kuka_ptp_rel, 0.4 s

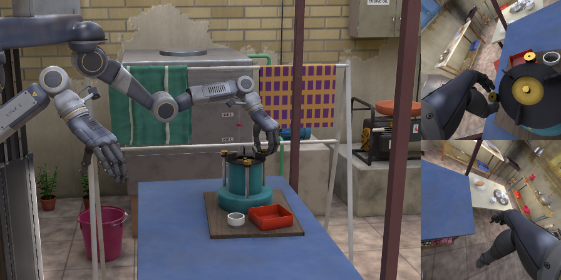R joints 54 57 -66 120 40 -98 40, 463 -203 331, 0 0 -100, 100 0 0, 96, tips 15 -12 123, 21 106 124, 4 106 125, -13 107 122, -28 104 102. L joints 51 58 -9 38 41 -79 -64, 547 567 204, 0 0 -100, -96 29 0, 31, tips 15 -24 124, 23 -70 125, 7 -70 126, -10 -40 66, -21 -38 58. Torso joints 714. Base. Camera 1268 -1162 735, -46 85 -26, 88 48 -1

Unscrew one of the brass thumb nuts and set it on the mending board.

R: PTP_REL {A1 -0.13, A2 0.04, A3 -0.02, A4 -0.01, A5 -0.05, A6 -0.05, A7 0.11}
L: PTP_REL {A1 0.05, A2 0.18, A3 0.14, A4 -0.54, A5 0.16, A6 0.02, A7 -0.56}
L: GRIP(22.8)
L: SET_thumb({thumb_x 0.1, thumb_y -4.0, thumb_z 0.0})
L: SET_index({index_x 0.0, index_y 3.4, index_z 0.0})
L: SET_middle({middle_x -1.0, middle_y 4.1, middle_z -0.8})
L: SET_little({little_x -0.4, little_y -1.1, little_z 1.1})
